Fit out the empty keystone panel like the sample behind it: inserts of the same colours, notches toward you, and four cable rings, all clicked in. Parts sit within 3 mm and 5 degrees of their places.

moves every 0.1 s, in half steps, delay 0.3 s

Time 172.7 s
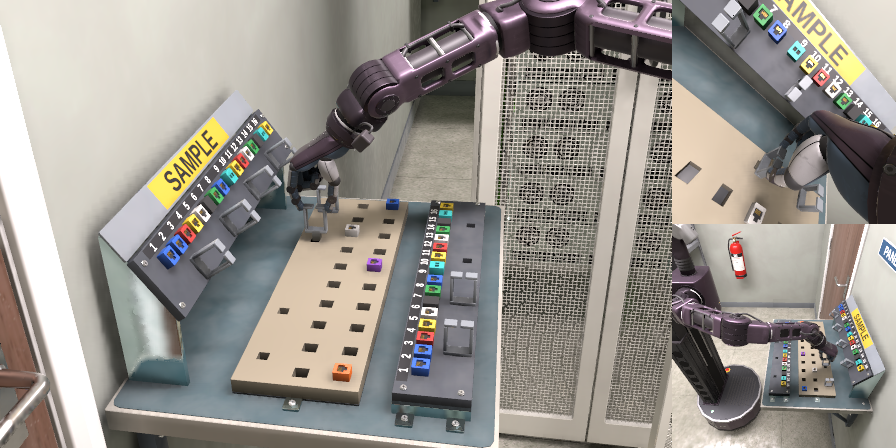C528 R490627504500600500402500520017t513518605i513560605m506536557r492533551l482533546e577564514

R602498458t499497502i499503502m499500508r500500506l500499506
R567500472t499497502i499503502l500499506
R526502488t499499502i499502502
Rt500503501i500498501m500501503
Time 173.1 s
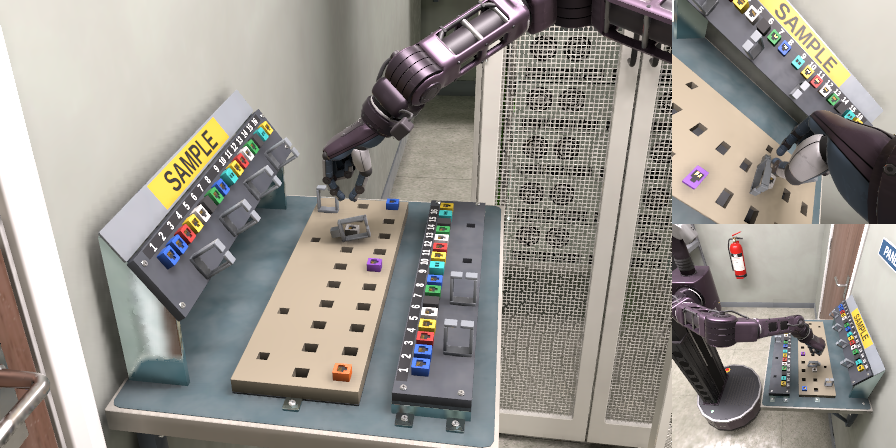C528 R505623498500600500402500520000t514531602i514547603m506536554r492533549l482534544e586556521

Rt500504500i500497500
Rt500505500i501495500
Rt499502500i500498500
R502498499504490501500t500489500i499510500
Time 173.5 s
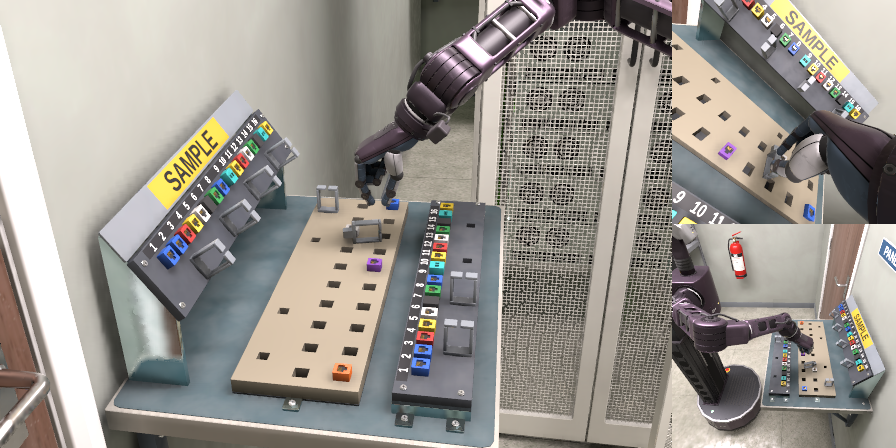C528 R514623495500600500402500520001t513530605i513550605m505536562r492533555l482533550e591556525

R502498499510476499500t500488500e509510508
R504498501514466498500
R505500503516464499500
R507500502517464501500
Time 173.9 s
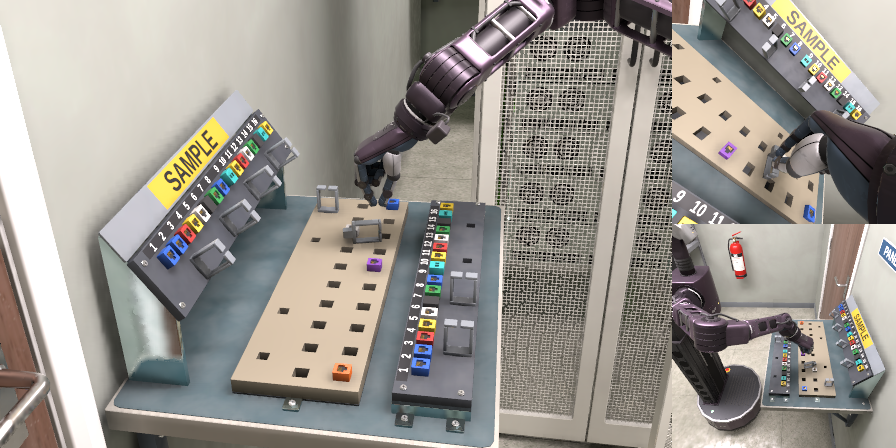C528 R514623495500600501401500517000t513531605i514548605m505537563r492533555l482533550e591556525

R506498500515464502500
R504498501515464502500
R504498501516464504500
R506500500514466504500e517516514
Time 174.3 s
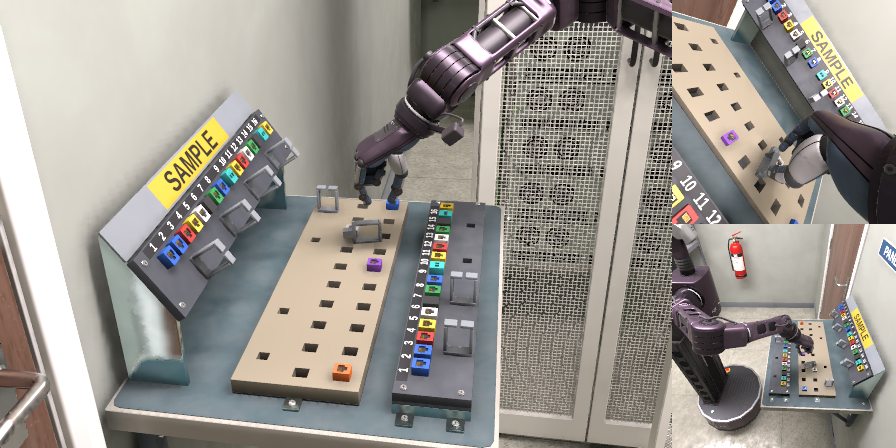C528 R514623496499599512400500492013t513522605i513557605m505537563r492533555l482533550e593557526

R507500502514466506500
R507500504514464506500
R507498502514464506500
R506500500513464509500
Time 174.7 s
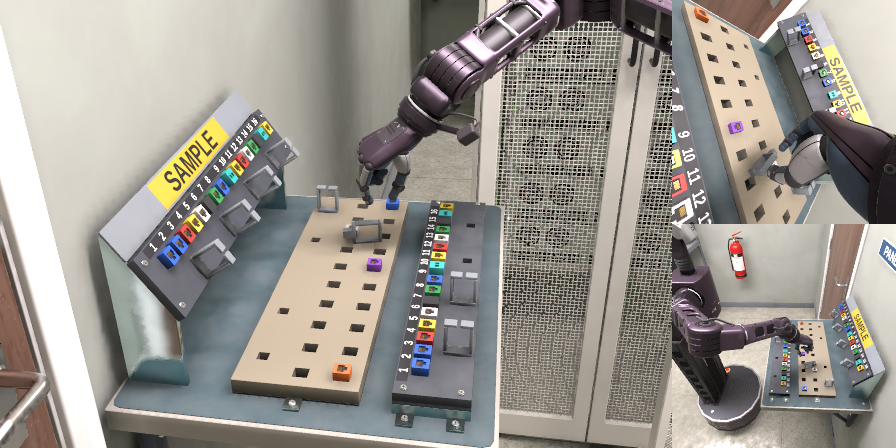C528 R515623497492597522406500466013t513521605i513557605m505537563r492533555l482533550e595558528

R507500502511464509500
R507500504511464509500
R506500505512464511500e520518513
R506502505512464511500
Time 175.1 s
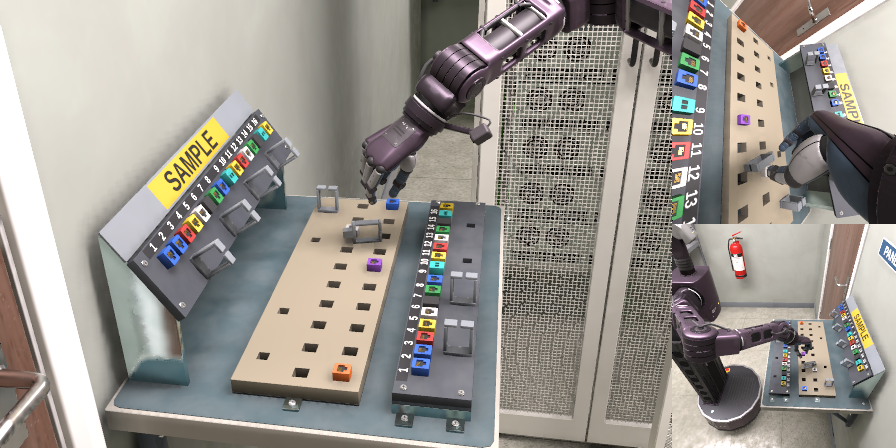C528 R516623498480594528418500443013t513521605i513557605m505537563r492533555l482533550e598559530

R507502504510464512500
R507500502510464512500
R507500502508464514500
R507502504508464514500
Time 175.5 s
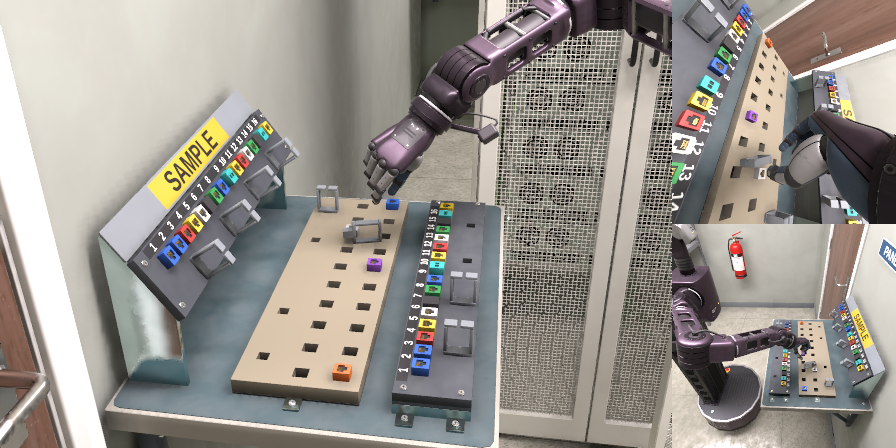C528 R516623500466590528436500423013t513521605i513557605m505537563r492533555l482533550e602562532

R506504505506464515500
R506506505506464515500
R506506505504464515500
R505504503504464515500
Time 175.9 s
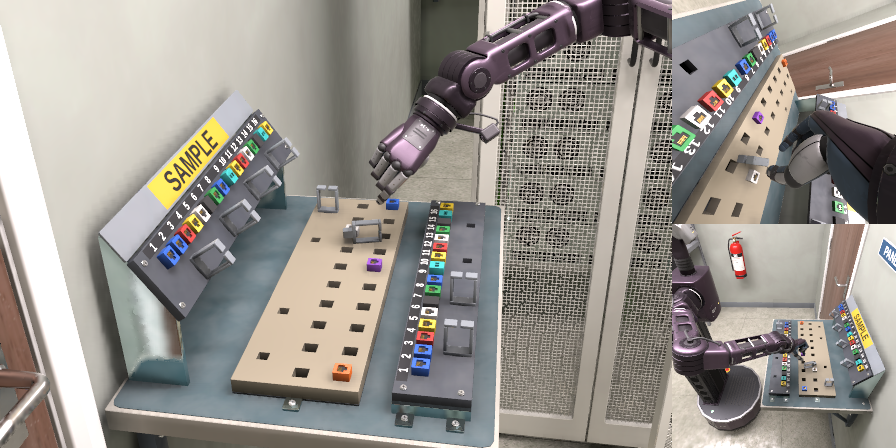C528 R517623501451584522458500409013t513521605i513557605m505537563r492533555l482533550e606566534

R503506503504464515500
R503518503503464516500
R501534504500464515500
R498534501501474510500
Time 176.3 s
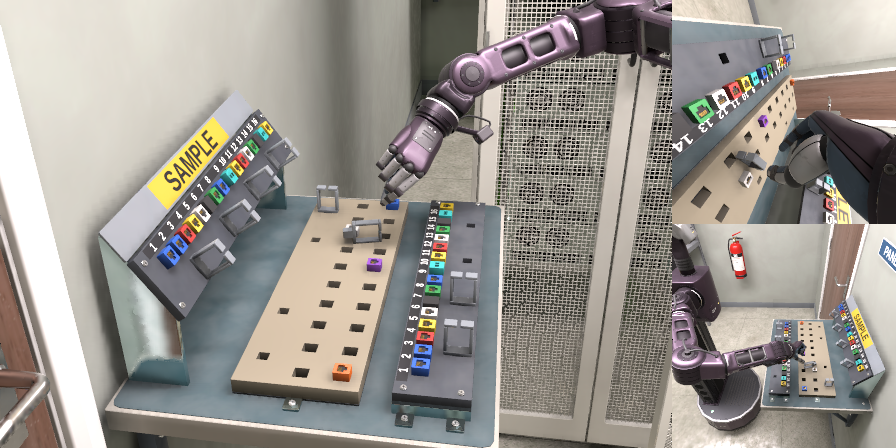C528 R518624502438578510483499402013t513521605i513557605m505537563r492533555l482533550e609573536

R493522498
R493510496501498502500
hold
R501500498
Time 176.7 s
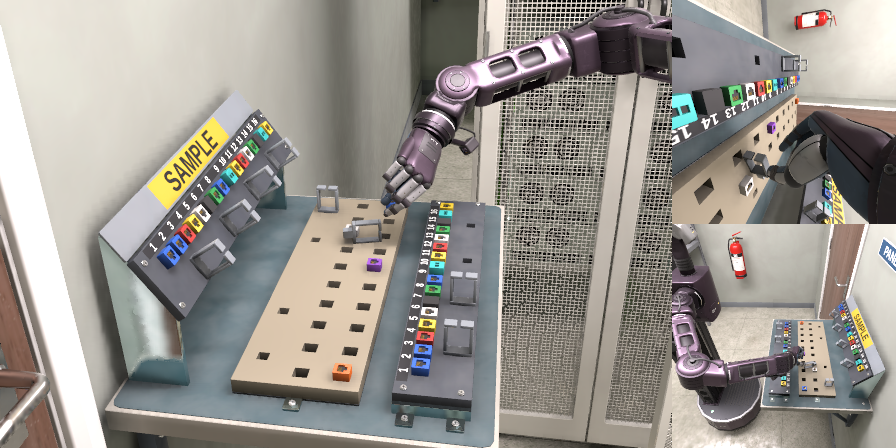C528 R518630502430571495506499400013t513521605i513557605m505537563r492533555l482533550e608581535

hold
hold
R496504499
R488510501502498499500
R484514503
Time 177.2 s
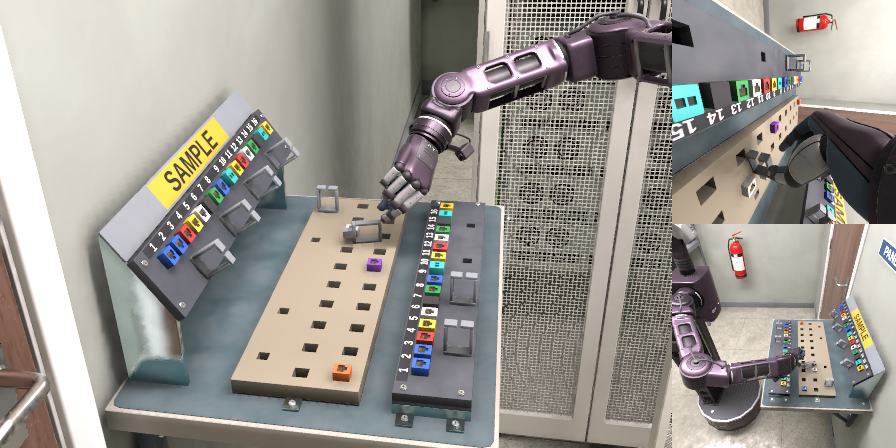C528 R517631502430571495507499400013t513521605i513557605m505537563r492533555l482533550e607582534

R485512498
R489510497
R493508498
R498504499
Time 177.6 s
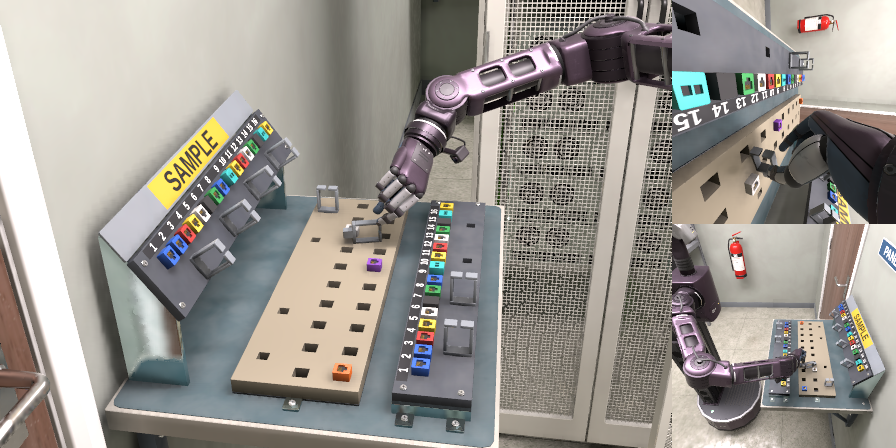C528 R514633503430571494508500400013t513521605i513557605m505537563r492533555l482533550e605584533

R499500498
Rt500503500i500498500
Rt500506500i500495500
hold
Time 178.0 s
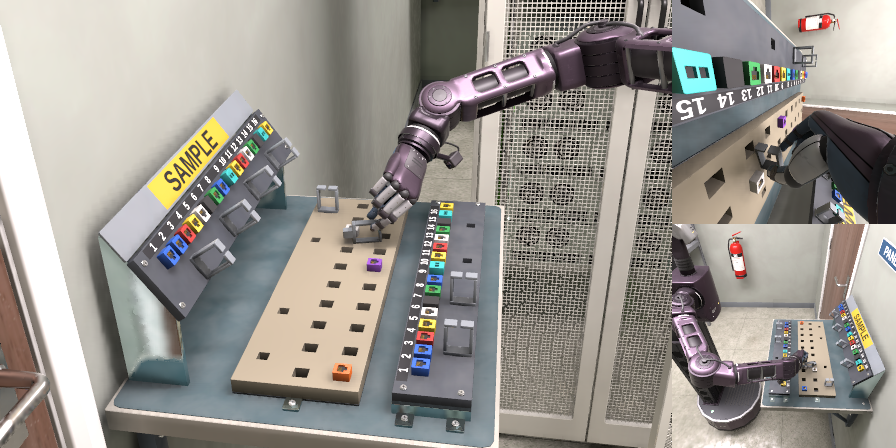C528 R513635503430571494508500400013t513521605i513557605m505537563r492533555l482533550e603585532

Rt500505500i500495500
Rt500505500i501495500
Rt500505500i501495500
Rt499503500i500497500
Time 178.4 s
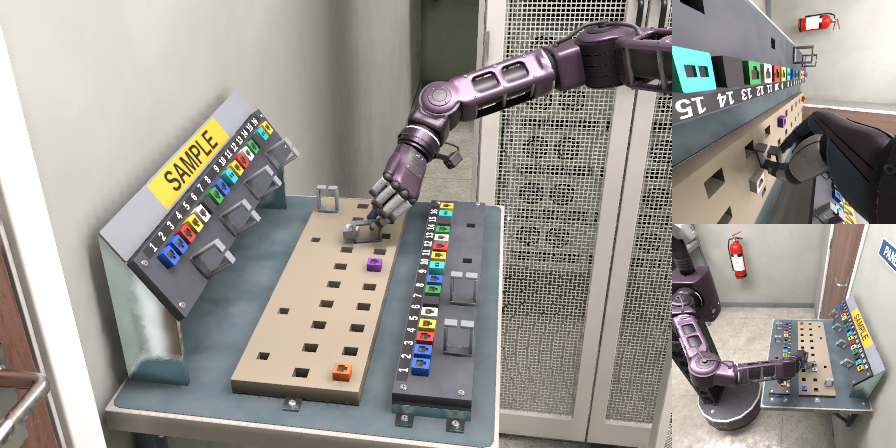C528 R512635503430571494508500400006t513526605i513553605m505537563r492533555l482533550e603585532

Rt500504498i500495498m500500499
Rt501509496i501491496m500500497r500500498l500500498
Rt501512495i502488495l501500498
Rt502512496m500500497r500500497
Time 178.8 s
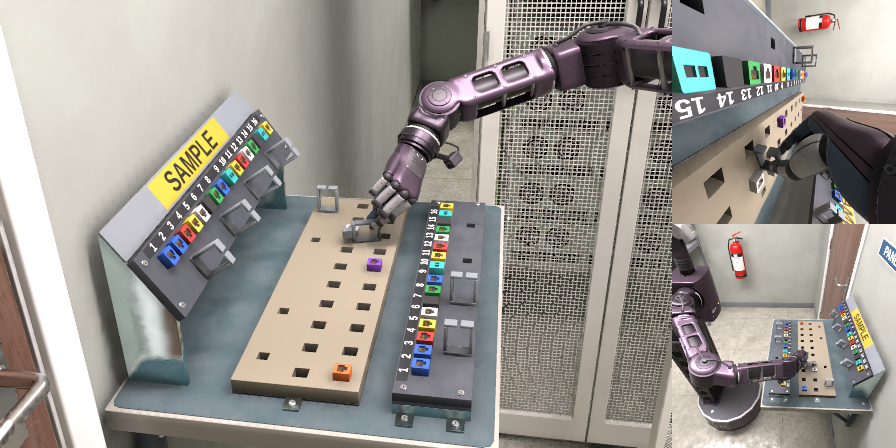C528 R512635503430571494508500400002t513529605i513551606m505537563r492533555l482533550e603585532

R501492498m500500497l501501498e501490502
R501482498r500500498
R501466498m500500497r500500498l500500498
R501452498
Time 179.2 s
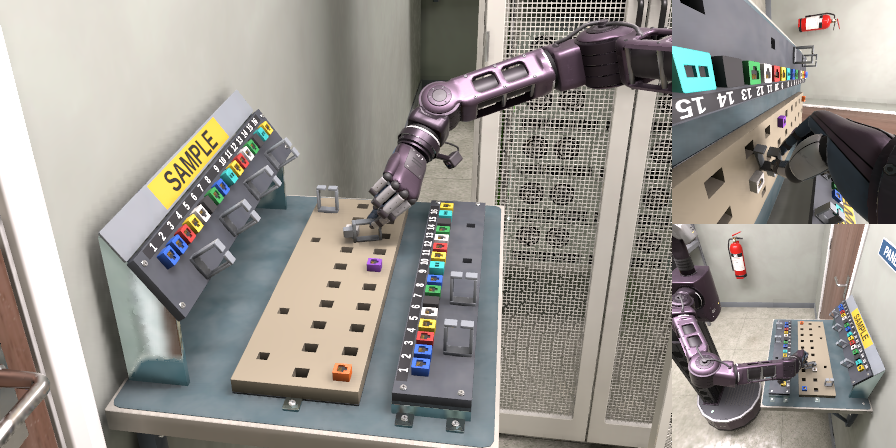C528 R512635503430571494508500400001t513529604i513549605m505537560r492533553l483533548e603585532

R499454496500510494500m500500497r500500498l500500498
R498468494499522484500
R498476492500530477500m500500498r500500498l500501498
R497478490500532477500
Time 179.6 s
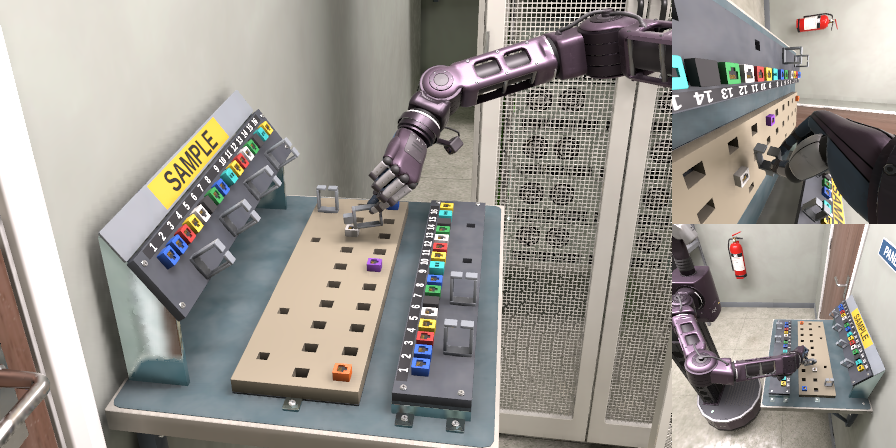C528 R513628503430571495507500400001t513529604i513549605m505537556r492533551l482533546e603581533

R499482488498532478500m500501498r500501498
R499484484496530478500e485458492
R499486482493530477500
R497490482493532477500
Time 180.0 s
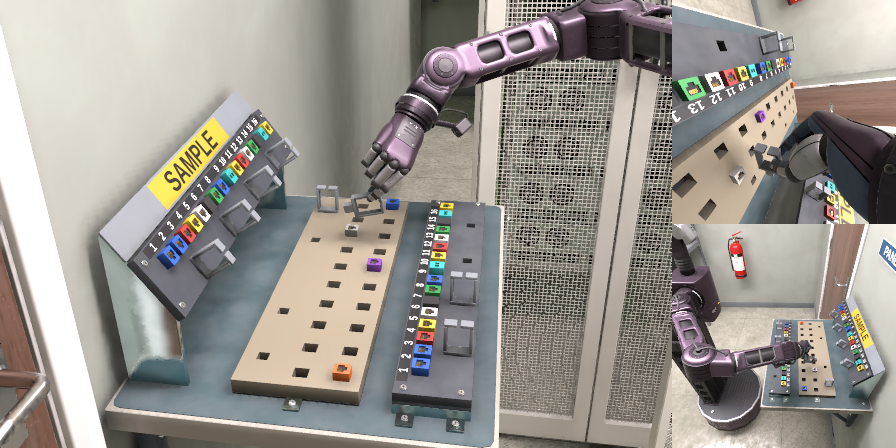C528 R512623502442581508486500401001t513529604i513549605m505537554r492533549l482534544e602574533

R496494480491532477500r499501499l500501499
R498496478490532478500
R498496480490532480500
R498496480490530480500
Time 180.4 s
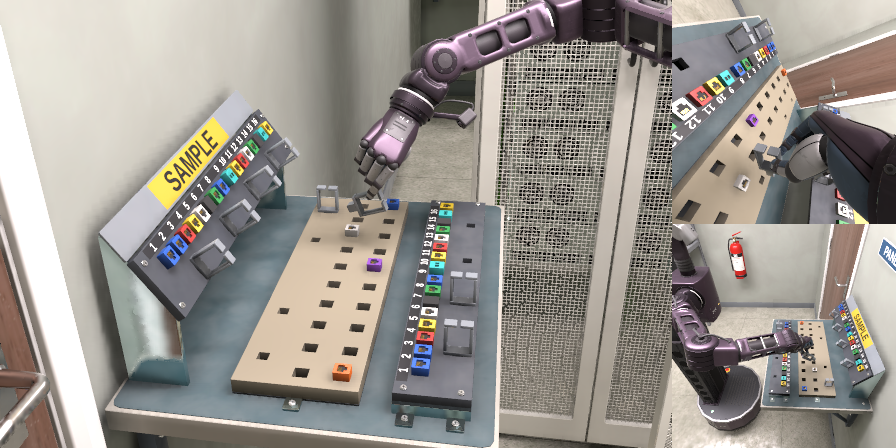C528 R512621499459590516464500407002t513529604i513549605m505538553r492534548l482534544e599566531

R498496480488530481500
R499498482486532481500
R499500482485532484500e486478487
R497498482483532484500
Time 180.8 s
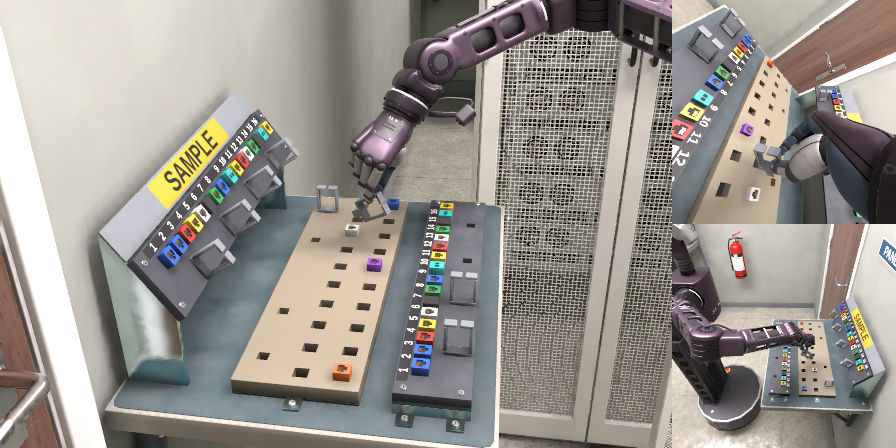C528 R512621495477596516444500417002t513529604i513549605m505538553r491535547l482535543e594561528

R497496482483530484500e490496493
R499500482483530484500e493506496
R499500484482532487500
R499498484480532489500
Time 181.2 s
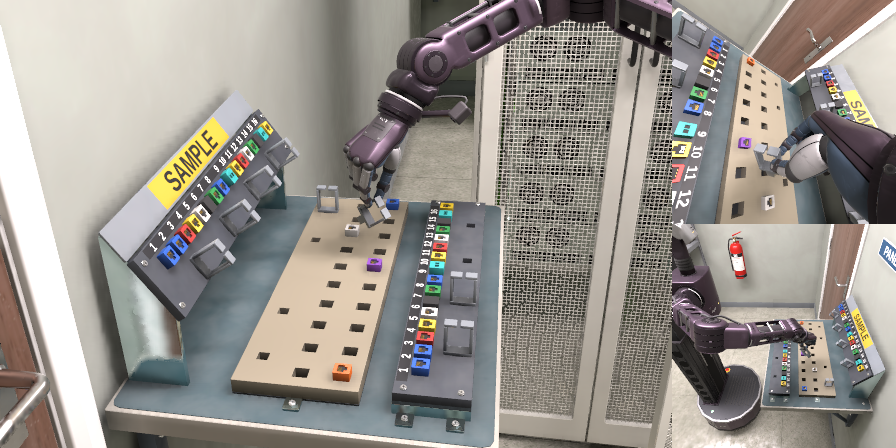C528 R512621491493599508426500433002t513529604i513549605m505538553r491535547l482535543e591557525

R499496482480530489500
R501498481480530489500e501506502
R501500483479530492500
R502500485479532492500
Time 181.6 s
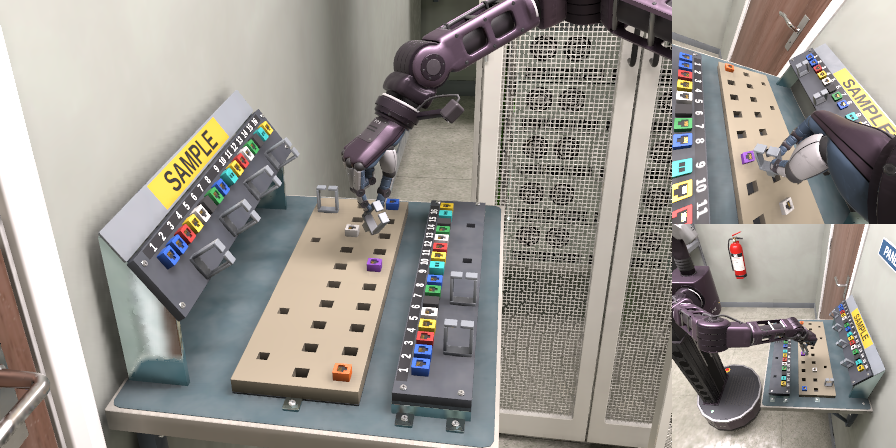C528 R512621488503600494413500451002t513529604i513549605m505538553r491535547l482535543e590557524

R501498483477532494500e506504505
R501498483478530496500e509510508
R501500483476530496500e509508508
R501500483476532496500e509508508
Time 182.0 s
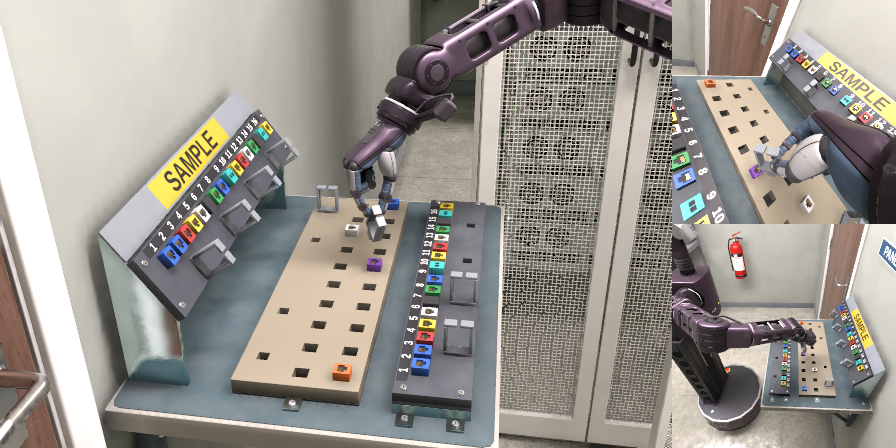C528 R512621484507597478404500472002t513529604i513549605m505538553r491535547l482535543e590557524

R503502482477532498500e512516511
R503502482477532500500e514518513
R503500482477532500500
R505502482475530501500e511518509
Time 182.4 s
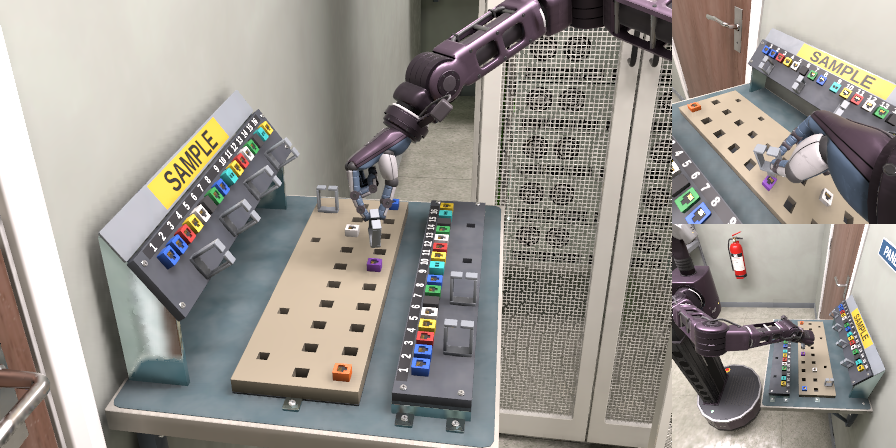C528 R511621480502592461400500495002t513529604i513549605m505538553r491535547l482535543e591559525

R503506482476530505500e517540516
R504512486476532505500
R503514489477532507500
R504516491479532508500
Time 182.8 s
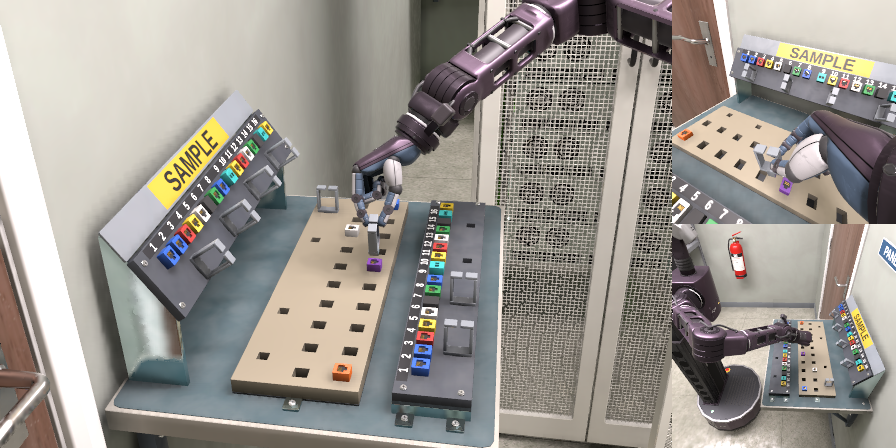C528 R512621476491584446401500517002t513529604i513549605m505538553r491535547l482535543e593562528

R502522493483526507500
R503534495489518505500
R501534498493510504500
R501524498
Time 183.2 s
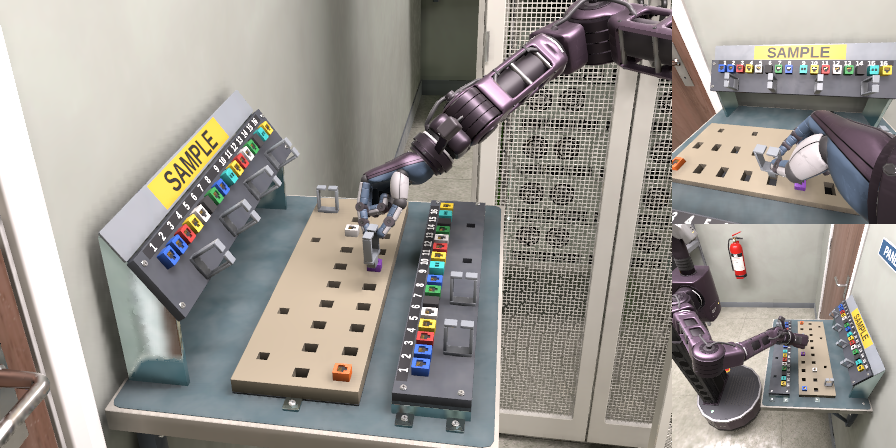C528 R512625474474574438408500539002t513529604i513549605m505538553r491535547l482535543e597575531

R501512498
R501504498
hold
hold
